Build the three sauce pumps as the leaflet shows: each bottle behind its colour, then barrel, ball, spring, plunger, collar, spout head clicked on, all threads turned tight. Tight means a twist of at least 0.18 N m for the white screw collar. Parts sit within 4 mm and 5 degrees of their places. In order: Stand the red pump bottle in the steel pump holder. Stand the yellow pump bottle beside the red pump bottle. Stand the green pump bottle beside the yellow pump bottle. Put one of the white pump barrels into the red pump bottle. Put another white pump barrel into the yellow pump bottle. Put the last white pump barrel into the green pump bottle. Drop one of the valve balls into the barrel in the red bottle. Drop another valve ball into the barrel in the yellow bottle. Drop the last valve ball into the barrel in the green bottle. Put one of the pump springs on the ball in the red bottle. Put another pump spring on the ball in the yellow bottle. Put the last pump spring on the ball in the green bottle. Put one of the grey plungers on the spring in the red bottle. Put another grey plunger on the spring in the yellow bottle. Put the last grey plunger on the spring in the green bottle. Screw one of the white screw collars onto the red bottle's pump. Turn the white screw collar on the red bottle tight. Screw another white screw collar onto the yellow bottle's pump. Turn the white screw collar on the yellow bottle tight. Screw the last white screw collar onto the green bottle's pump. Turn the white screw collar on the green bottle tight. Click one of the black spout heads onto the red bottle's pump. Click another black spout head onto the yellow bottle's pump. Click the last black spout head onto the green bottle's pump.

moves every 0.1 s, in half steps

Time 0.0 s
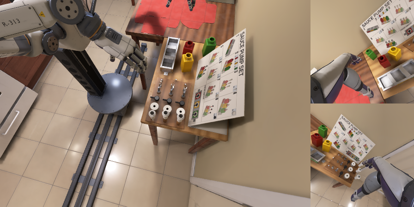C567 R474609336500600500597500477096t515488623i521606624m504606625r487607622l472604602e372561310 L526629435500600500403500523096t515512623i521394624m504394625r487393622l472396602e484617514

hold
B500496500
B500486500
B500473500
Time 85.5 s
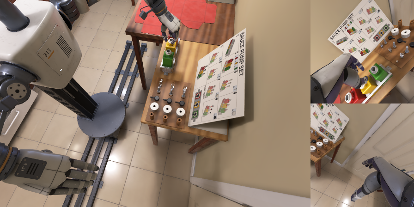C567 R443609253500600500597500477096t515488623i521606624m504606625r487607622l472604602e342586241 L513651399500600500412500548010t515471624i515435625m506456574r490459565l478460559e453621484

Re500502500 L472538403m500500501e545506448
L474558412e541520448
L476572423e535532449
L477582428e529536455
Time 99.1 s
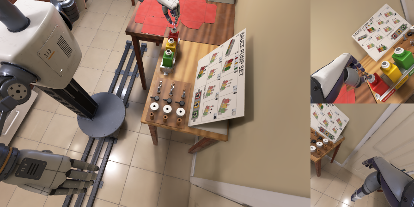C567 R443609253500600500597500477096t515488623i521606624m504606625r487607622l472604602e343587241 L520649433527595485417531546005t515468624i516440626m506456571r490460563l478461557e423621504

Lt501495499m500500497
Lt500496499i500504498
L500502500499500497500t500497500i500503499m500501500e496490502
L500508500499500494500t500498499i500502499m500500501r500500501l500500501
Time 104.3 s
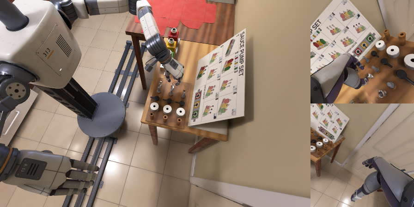C567 R443609253500600500597500477096t515488623i521606624m504606625r487607622l472604602e342586240 L518676355500600500412500548015t515474625i515432626m506456574r490459566l479461559e473630447

L500520496
L500508500
hold
hold
hold
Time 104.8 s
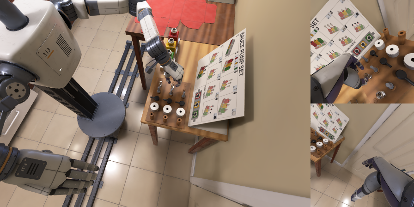C567 R443609253500600500597500477096t515488623i521606624m504606625r487607622l472604602e343586240 L518677354500600500412500548015t515474625i515432626m506456574r490459566l479461559e473632447

hold
hold
L501510503
L500518504
L498524503502500501500
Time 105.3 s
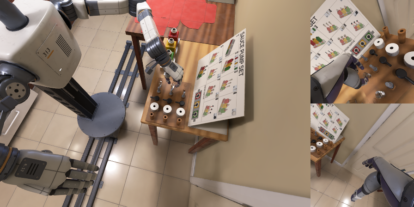C567 R443609253500600500597500477096t515488623i521606624m504606625r487607622l472604602e343586240 L518680355500600500412500548015t515474625i515432626m506456574r490459566l479461559e472633447

L500520500
L500514500
L500506500
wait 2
Lt500494500i500506500
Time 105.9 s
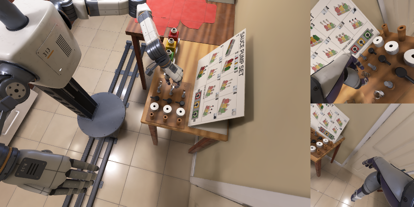C567 R443609253500600500597500477096t515488623i521606624m504606625r487607622l472604602e343586240 L518682355499600500412499548015t515474625i515432626m506456574r490459566l479461559e472634447

L500502500
Lt500494500i500507500
Lt500498499i500504499
Lt501494498i501508498m500500498r500500498l500500499
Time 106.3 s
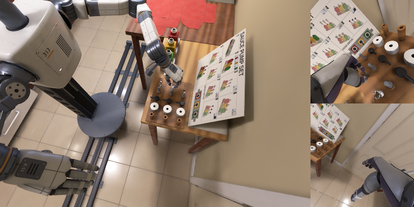C567 R443609253500600500597500477096t515488623i521606624m504606625r487607622l472604602e343586240 L518682355499600500412499548006t515468625i515438626m506456574r490459566l479461559e472634447

Lt500497499i500504499m500500499r500501500l500500501
Lt501494499i501506499m500500498r500500498l500500498
Lm500500497r500500497l500500497
Lt500494499l501500497
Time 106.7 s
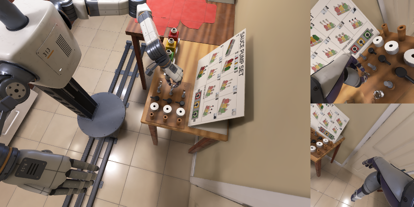C567 R443609253500600500597500477096t515488623i521606624m504606625r487607622l472604602e343586240 L518682355499600500412499548004t515467624i516440626m506456572r490460565l479461559e472634447

L500498500m500500497r500500497l501500497
L500486500m500500497r500500497l500499498
L500466500499500497500t500496499i500504499r500499498
L501436503499500494500t501497499i500503499
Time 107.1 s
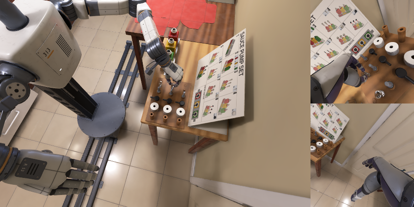C567 R443609253500600500597500477096t515488623i521606624m504606625r487607622l472604602e343586240 L518679355500600500412500548004t515467624i516440626m506456568r490459560l479460555e472633447

L499416509495500492500t501498499m500500501r499499501l500500501e501460517
L497412534494500491500i500502499
L493422562495500490500m500500502r500500502l500500502
L495434585495500490500t500495499i501504499m500500501r500500501l501500501
